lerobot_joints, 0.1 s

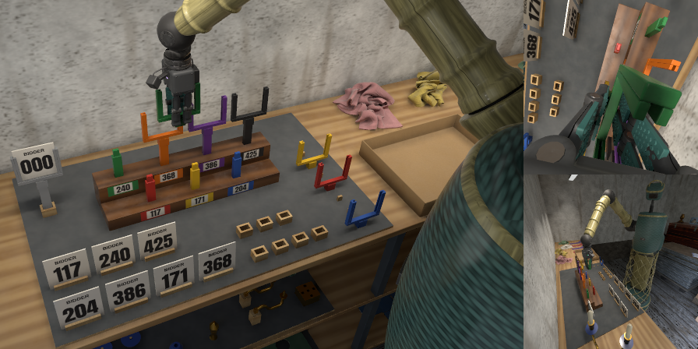R joints 128 9 7 83 -16 -46 130, 866 -263 308, 0 -1 -100, 85 -52 0, 17. Torso joints 830. Base. Camera 152 632 1121, 35 -67 -66, -85 -52 8
{"j1.pos": 128.1, "j2.pos": 9.3, "j3.pos": 6.8, "j4.pos": 83.2, "j5.pos": -16.1, "j6.pos": -46.4, "j7.pos": 129.6, "grip.pos": 16, "t1.pos": 830.4, "forward.pos": 0.0, "left.pos": 0.0, "turn_left.pos": 0.0}

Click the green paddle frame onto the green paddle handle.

{"j1.pos": 125.3, "j2.pos": 7.2, "j3.pos": 9.0, "j4.pos": 75.1, "j5.pos": -15.4, "j6.pos": -51.5, "j7.pos": 130.4, "grip.pos": 0, "t1.pos": 830.2, "forward.pos": 0.0, "left.pos": 0.0, "turn_left.pos": 0.0}
